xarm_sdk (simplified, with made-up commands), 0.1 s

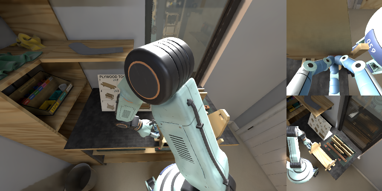R 256 9 98, -24 -65 -72, -69 63 -35, 0, tips 0 -6 147, 7 4 147, -7 4 147. Base. Camera 45 180 696, 65 -25 -72, -37 -93 0
arm.set_servo_cartesian([256.2, 9.4, 97.5, -154.3, -37.1, -148.4])
arm.set_gripper_position(0)
arm.move_thumb(0.0, -6.2, 147.1)
arm.move_index(6.5, 4.3, 147.4)
arm.move_middle(-6.8, 4.4, 147.2)
base.move(0.0, 0.0, 0.0)

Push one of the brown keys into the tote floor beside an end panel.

arm.set_servo_cartesian([255.9, 7.7, 97.4, -155.5, -35.6, -147.7])
arm.move_thumb(0.0, -0.7, 144.4)
arm.move_index(0.3, 0.5, 144.0)
arm.move_middle(-1.4, 0.7, 143.9)
base.move(-0.1, 0.1, 0.0)
